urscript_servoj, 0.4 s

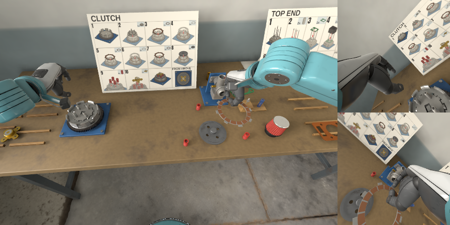R joints 74 55 -65 123 50 -85 63, 497 -226 920, -7 0 -100, 100 0 -7, 3, tips 18 33 107, 19 58 108, 7 44 67. L joints 58 66 -58 123 14 -62 70, 576 305 943, 45 6 -89, -89 -6 -46, 24, tips 15 -19 125, 15 -74 125, 6 -44 74. Torso joints 255. Base. Camera 164 -6 1301, 61 -4 -79, -7 -100 0
servoj([1.2836, 0.9660, -1.1359, 2.1507, 0.8707, -1.4853, 1.0915]) # right
rq_move(247) # right
set_thumb([0.018, 0.033, 0.107]) # right
set_index([0.019, 0.058, 0.108]) # right
set_middle([0.007, 0.044, 0.067]) # right
servoj([1.0089, 1.1451, -1.0129, 2.1399, 0.2401, -1.0835, 1.2304]) # left
rq_move(190) # left
set_thumb([0.015, -0.019, 0.125]) # left
set_index([0.015, -0.074, 0.125]) # left
set_middle([0.006, -0.044, 0.074]) # left
set_torso([0.255])
set_base([0.000, 0.000, 0.0000])

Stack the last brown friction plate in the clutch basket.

servoj([1.2839, 0.9652, -1.1360, 2.1491, 0.8712, -1.4853, 1.0906]) # right
rq_move(255) # right
set_thumb([0.018, 0.036, 0.104]) # right
set_index([0.019, 0.054, 0.106]) # right
servoj([1.0088, 1.1443, -1.0131, 2.1385, 0.2399, -1.0828, 1.2301]) # left
rq_move(189) # left
set_thumb([0.015, -0.020, 0.125]) # left
set_middle([0.006, -0.044, 0.075]) # left
set_base([-0.005, 0.117, 0.0043])
